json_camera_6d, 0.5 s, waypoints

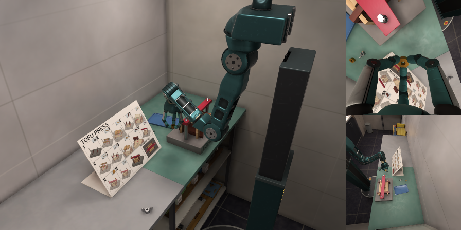R 2 52 1479, 1 85 52, -14 52 -84, 19, tips 0 -18 152, 16 9 151, -15 9 151. Base. Camera 1001, -1 -85 -53
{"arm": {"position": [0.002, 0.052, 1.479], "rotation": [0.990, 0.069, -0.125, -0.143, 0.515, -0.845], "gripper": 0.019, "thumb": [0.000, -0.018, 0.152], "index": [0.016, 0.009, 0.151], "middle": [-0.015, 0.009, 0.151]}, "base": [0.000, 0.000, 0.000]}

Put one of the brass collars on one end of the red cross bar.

{"arm": {"position": [0.071, -0.033, 1.498], "rotation": [0.977, 0.103, -0.186, -0.212, 0.512, -0.833], "gripper": 0.004, "thumb": [0.000, -0.002, 0.144], "index": [-0.001, -0.002, 0.141], "middle": [0.002, -0.002, 0.141]}, "base": [0.000, 0.000, 0.000]}
